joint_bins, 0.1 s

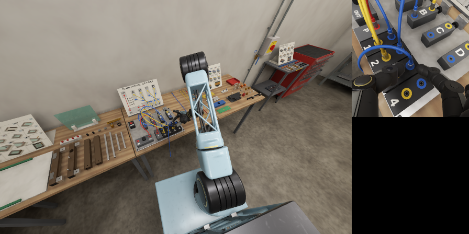R joints 5 55 -17 113 91 58 -74, 693 -12 955, 31 64 -70, 91 -40 3, 21, tips 0 -23 175, 30 121 160, 0 21 178, -30 121 160. Torso joints 686. Base. Head -17 49. Camera 15 180 1835, 63 -20 -75, -30 -96 0

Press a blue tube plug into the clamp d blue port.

131 122 124 130 117 133 129 36 128 128 128 128 128 128 128 128 128 128 128 128 128 128 128 128 128 128
